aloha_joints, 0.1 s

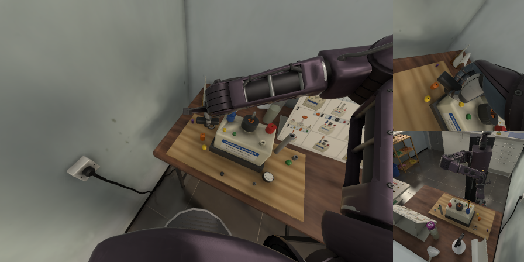R joints 111 24 -112 123 60 -71 101, 458 7 226, 0 1 -100, 99 10 0, 19, tips 13 22 105, 20 54 105, 5 53 106, -8 36 47, -18 35 43. Torso joints 639. Base. Camera 124 8 601, 59 8 -80, 12 -99 0
[1.935, 0.413, -1.959, 2.139, 1.049, -1.248, 1.770, 0.23, 0.013, 0.022, 0.105, 0.020, 0.054, 0.105, 0.005, 0.053, 0.106, -0.008, 0.036, 0.047, -0.018, 0.035, 0.043, 0.639, 0.000, 0.000, 0.000]

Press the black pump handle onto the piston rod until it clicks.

[2.024, 0.387, -2.007, 2.163, 1.135, -1.315, 1.944, 0.05, 0.015, 0.041, 0.098, 0.019, 0.044, 0.102, 0.005, 0.043, 0.102, -0.008, 0.036, 0.047, -0.018, 0.035, 0.043, 0.639, 0.000, 0.000, 0.000]
